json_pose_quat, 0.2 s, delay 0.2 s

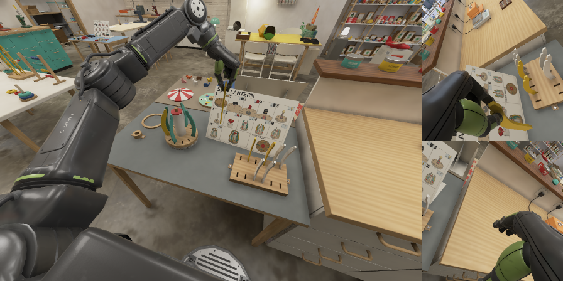R 350 -342 1196, 1 0 -100, 97 -25 1, 96, tips 15 -12 123, 21 106 124, 4 106 125, -13 107 122, -28 104 102. L 587 117 1177, 2 0 -100, -20 98 -1, 0, tips 15 -37 124, 17 -53 126, 7 -45 63, -10 -43 56, -22 -42 51. Base. Head 17 46. Camera 100 22 1409, 67 21 -72, 30 -96 0
{"right": {"position": [0.350, -0.342, 1.196], "rotation": [0.003, 0.792, 0.611, 0.002], "gripper": 0.096, "thumb": [0.015, -0.012, 0.123], "index": [0.021, 0.106, 0.124], "middle": [0.004, 0.106, 0.125], "ring": [-0.013, 0.107, 0.122], "little": [-0.028, 0.104, 0.102]}, "left": {"position": [0.587, 0.117, 1.177], "rotation": [0.009, -0.101, 0.995, -0.003], "gripper": 0.000, "thumb": [0.015, -0.037, 0.124], "index": [0.017, -0.053, 0.126], "middle": [0.007, -0.045, 0.063], "ring": [-0.010, -0.043, 0.056], "little": [-0.022, -0.042, 0.051]}, "base": [0.000, 0.000, 0.000], "head": [0.300, 0.799]}

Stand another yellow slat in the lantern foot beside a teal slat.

{"right": {"position": [0.351, -0.341, 1.196]}, "left": {"position": [0.596, 0.151, 1.227], "rotation": [0.010, -0.127, 0.992, 0.000], "thumb": [0.016, -0.048, 0.120], "index": [0.018, -0.042, 0.121], "middle": [0.007, -0.044, 0.063], "ring": [-0.010, -0.042, 0.056], "little": [-0.021, -0.041, 0.051]}, "head": [0.298, 0.799]}
